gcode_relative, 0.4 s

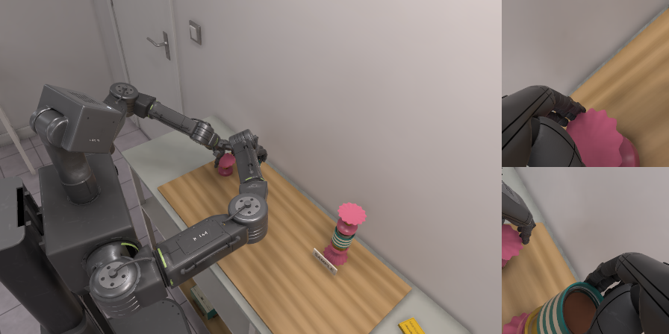R 566 168 177, 0 0 -100, 80 60 0, 55, tips 13 5 105, 17 72 106, 3 73 105, -11 68 102, -24 69 92. L 536 320 76, 0 0 -100, -97 -24 0, 81, tips 12 10 103, 18 -88 105, 3 -89 106, -11 -90 102, -23 -87 86. Base. Camera 134 -605 1016, 35 63 -69, 89 -45 4

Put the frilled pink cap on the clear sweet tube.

T1 G91 G1 X0.2 Y-0.6 Z-22.5 A0.0 B0.0 C0.0 S40.1
